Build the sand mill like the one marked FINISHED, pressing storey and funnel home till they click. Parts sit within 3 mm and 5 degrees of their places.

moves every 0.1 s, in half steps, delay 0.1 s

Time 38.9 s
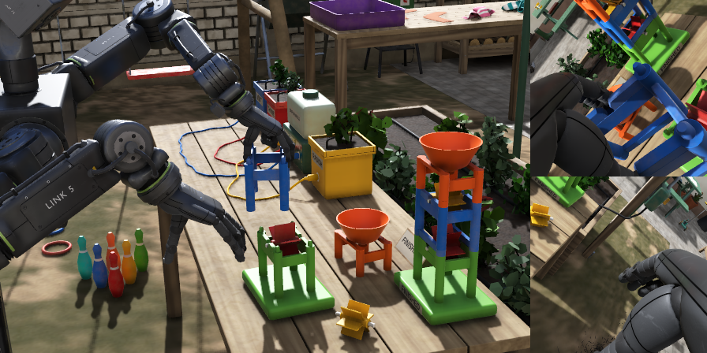C521 R476629501500600500598500518081t513490603i518589604m503590605r489590602l476588586e394617465 L501637620499600501400499495070t512501605i520419605m506419606r492464547l482465543e444574681

L531524422499458498500e550484378
L526540439499466498500e543504400
L514550464499478498500e533520436
L506544484t504453491e521520466
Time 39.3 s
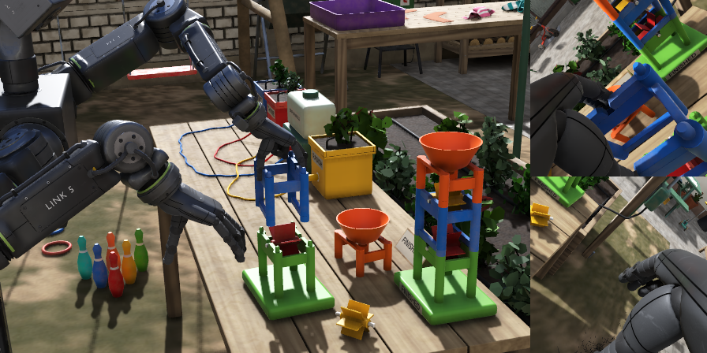C521 R476629501500600500598500518081t513490603i518589604m503590605r489590602l476588586e394617465 L506641607499600501404499472070t512501605i520419605m506419606r492464547l482465543e451573664

L501528497
hold
hold
hold
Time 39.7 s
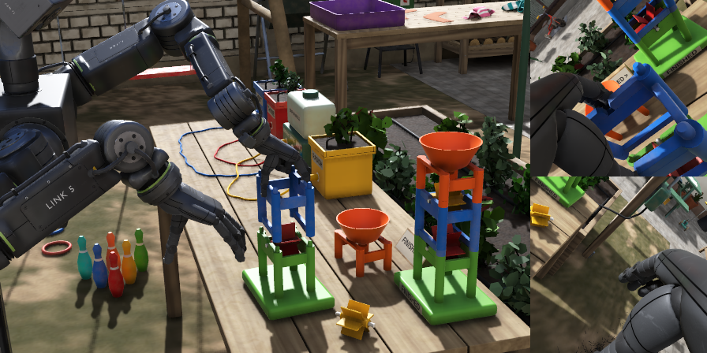C521 R476629501500600500598500518081t513490603i518589604m503590605r489590602l476588586e394617465 L507646606500600500405500469070t512501604i520419605m506419606r492464547l482465543e453575662

Lt505454492m499521498
hold
L496498505
Lt503455493i498523501m499520498
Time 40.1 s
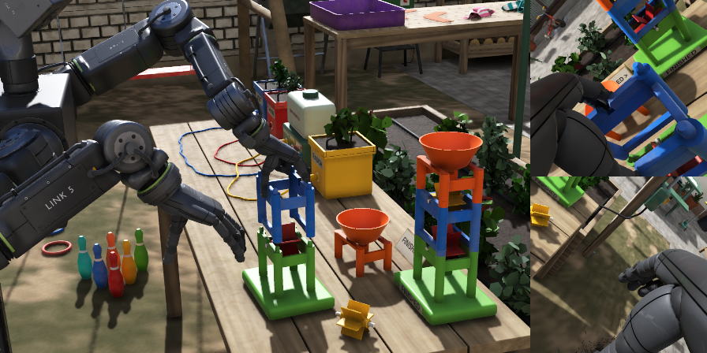C521 R476629501500600500598500518081t513490603i518589604m503590605r489590602l476588586e394617465 L507646606500600500405500469070t513501604i520419605m505419606r492464547l482465543e453575662

hold
hold
Li499525501
Lt503454492m500521498
hold
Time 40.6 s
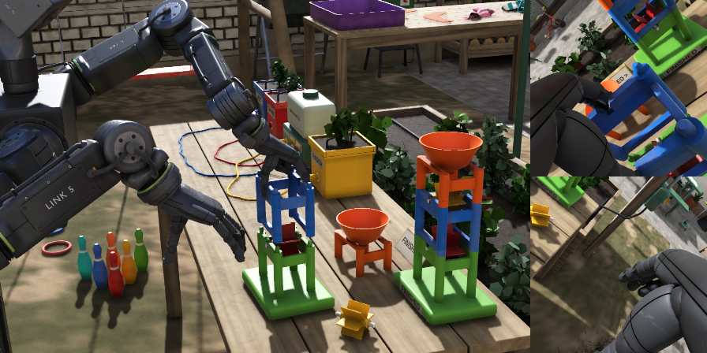C521 R476629501500600500598500518081t513490603i518589604m503590605r489590602l476588586e394617465 L507646606500600500405500469070t513501604i519419605m505419606r492464547l482465543e452575663

Lt503453491i499525500
L498502504
L496506505
L495510506498498501500
L495512506t502454492
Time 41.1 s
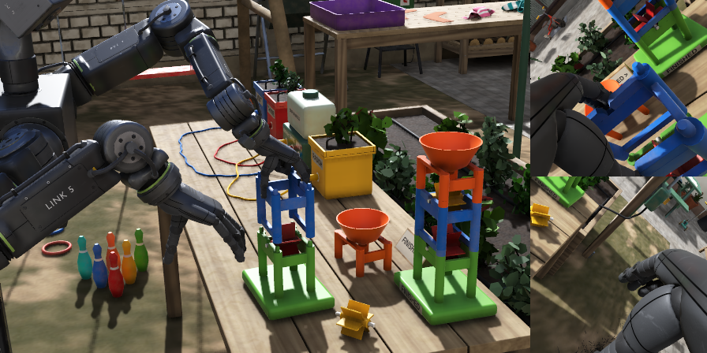C521 R476629501500600500598500518081t513490603i518589604m503590605r489590602l476588586e394617465 L507647606499600500405499469070t513501604i519419605m505419606r492464547l482465543e453575663

L496512505
L497512502
L497512502
L498512501t503455493i499524501m499520498
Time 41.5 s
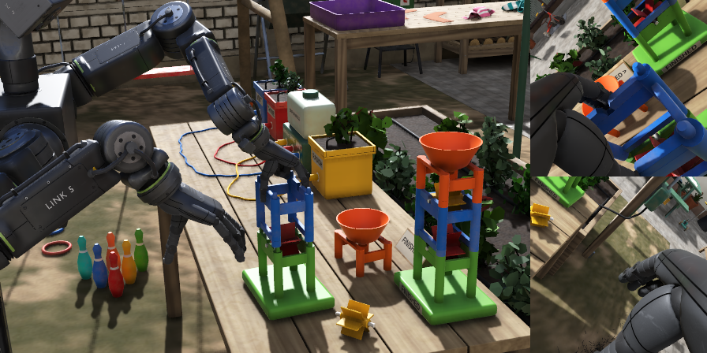C521 R476629501500600500598500518081t513490603i518589604m503590605r489590602l476588586e394617465 L507650607499600500405499468070t513501604i519419605m505419606r492464547l482465543e453577663

L498514501
L498514501
Lt502454492i499525500m500521498
hold
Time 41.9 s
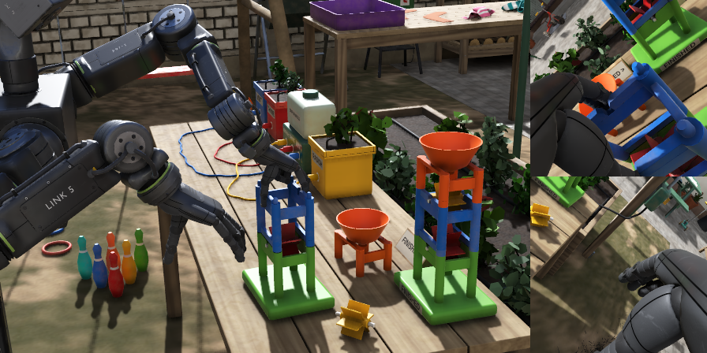C521 R476629501500600500598500518081t513490603i518589604m503590605r489590602l476588586e394617465 L507652607499600500405499468070t513501604i519419605m505419606r492464547l482465543e454578663

L497498502
hold
hold
hold
hold
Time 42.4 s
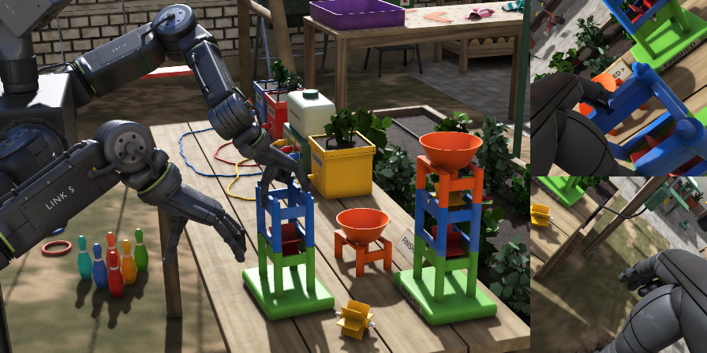C521 R476629501500600500598500518081t513490603i518589604m503590605r489590602l476588586e394617465 L507652607499600500405499468070t513501604i520419605m505419606r492464547l482465543e454578663

hold
L497506502
L497512502
L497520502t502455493i499524501m499520498
L497526502
L497532502
L498536501i499523501m500519498
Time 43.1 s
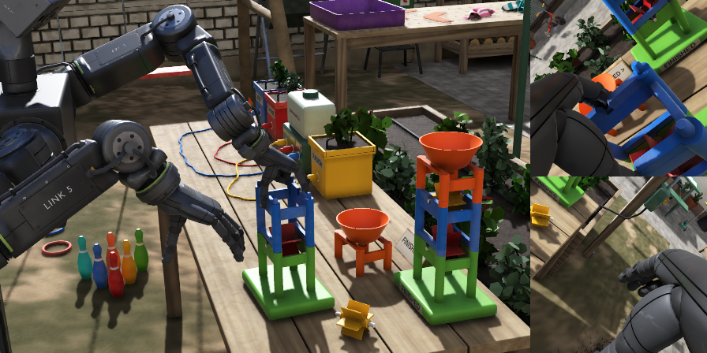C521 R475629501500600500598500518081t513490603i518589604m503590605r489590602l476588586e394617465 L506652607500600499405500468070t513501604i520418605m505419605r492464547l482465543e454579663

L497536502
L497532502
L497520502t502457494i499522501m500518499
L498508501t502460495i499521502m500517500
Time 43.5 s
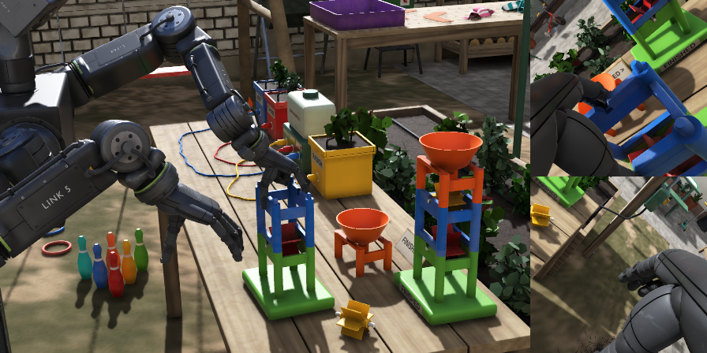C521 R475629501500600500598500518081t513490603i518589604m503590605r489590602l476588586e394617465 L506653607500600499405500468070t513501604i519418605m505418605r492464547l482465543e454579663

L498502501t502462496i499520502m500516500
L497498502t502463496i499519501
L497498502
Lt502462495
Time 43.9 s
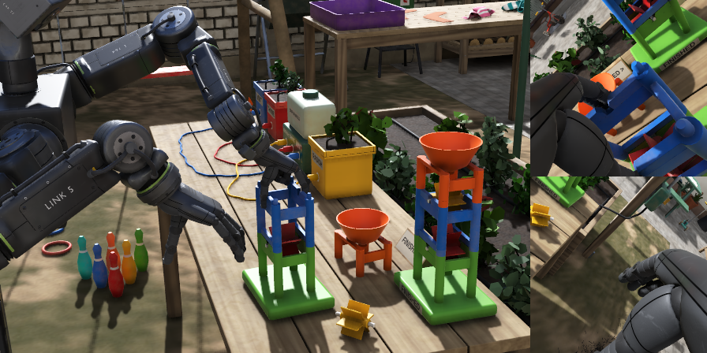C521 R476629501500600500598500518081t513490603i518589604m503590605r489590602l476588586e394617465 L507652607499600499405499468071t513501604i519418605m506418605r492464547l482465543e454579663

hold
Lt501463496i500518502
hold
Lt501465497m499515499
Lt500482500i500509501m500508500
Lt499500500i500501500m500501500
Lt500501500i500499500m500499500
Lt500501500i500499500m500498500
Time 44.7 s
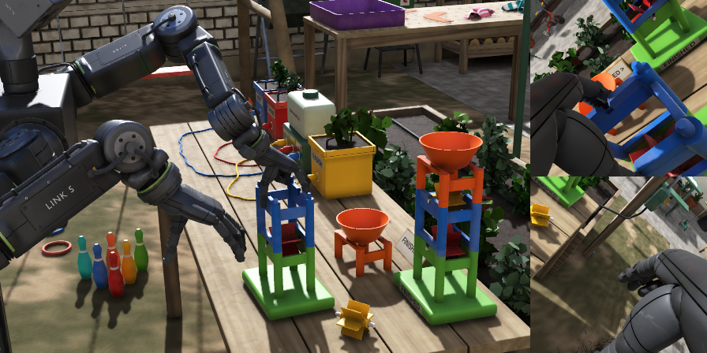C521 R476629501500600500598500518081t513490603i518589604m503590605r489590602l476588586e394617465 L507652607499600500405499468075t513503604i520416604m506417605r492464547l482465543e454579663

Lt500501500i500498500m500498500
Lt500502500i500498500m500497500
Lt500507499i500495499m500495500r500500502l500500501
L498500501i500497500r500501503l500502504
Li500498499r500501506l500501503
Lr500501505
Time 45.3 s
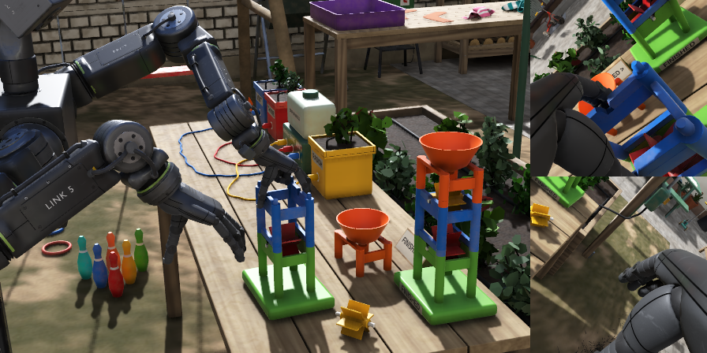C521 R476629501500600500598500518081t513490603i518589604m503590605r489590602l476588586e394617465 L506652607499600500405499468081t513510603i520409603m506411605r492465549l482466545e454579663

Li500502501l501501503
Li501502501r500500502
Lr500500502
Li501502501l500500501
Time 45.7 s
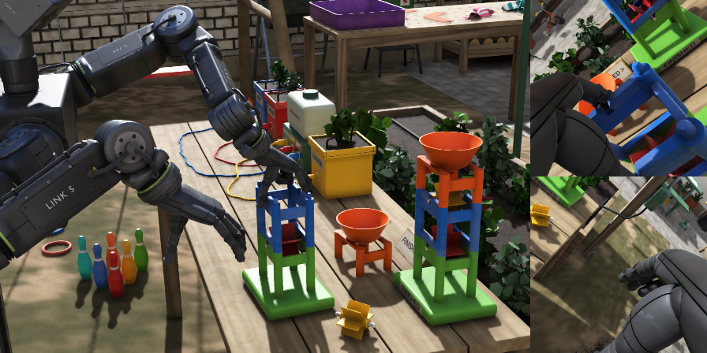C521 R476629501500600500598500518081t513490603i518589604m503590605r489590602l476588586e394617465 L507652607499600500405499468081t513511603i520409604m506411605r492466554l482467549e454579663

Ll500500501
Li500503501
hold
Li500503501
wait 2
L497490502i500503501
L497472502
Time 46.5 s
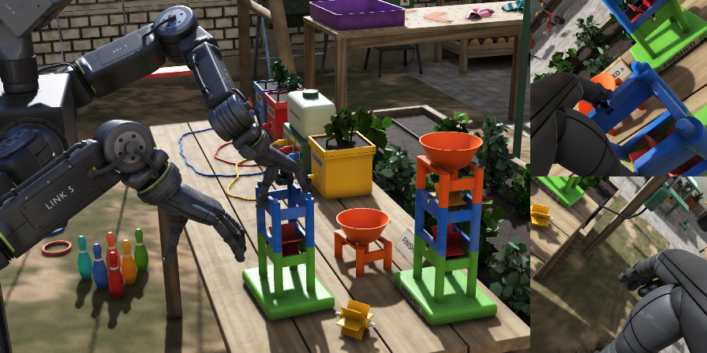C521 R476629501500600500598500518081t513490603i518589604m503590605r489590602l476588586e394617465 L507652607499600499405499468081t513511603i520411604m506411605r492466555l482468550e454579663

L497452502e487472502
L497436502
L498436501i500499500
L498444501i500498499
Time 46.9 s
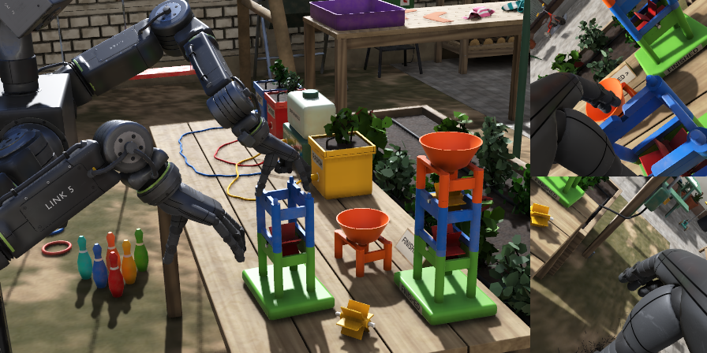C521 R476629501500600500598500518081t513490603i518589604m503590605r489590602l476588586e394617465 L506643607499600500405499468081t513511603i520413605m506411605r492466555l482468550e452574664

L498462501
L497478502
hold
hold
